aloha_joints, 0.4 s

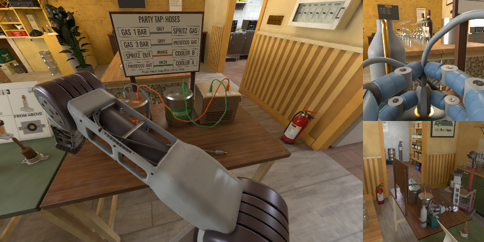R joints -26 64 78 -112 79 -125, 1082 135 136, 77 -63 8, -63 -78 1, 1, tips 19 -8 148, 18 9 147, -18 13 146, -18 -13 146. Torso joints 363. Base. Head -35 38. Camera 299 141 547, 65 -45 -62, -57 -82 0
[-0.461, 1.121, 1.369, -1.963, 1.381, -2.174, 0.01, 0.019, -0.008, 0.148, 0.018, 0.009, 0.147, -0.018, 0.013, 0.146, -0.018, -0.013, 0.146, 0.363, 0.000, 0.000, 0.000, -0.605, 0.666]

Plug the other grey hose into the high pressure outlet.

[-0.462, 1.117, 1.375, -1.959, 1.376, -2.176, 0.27, 0.019, -0.031, 0.146, 0.018, 0.031, 0.146, -0.018, 0.031, 0.147, -0.018, -0.031, 0.147, 0.363, 0.000, 0.000, 0.000, -0.604, 0.666]
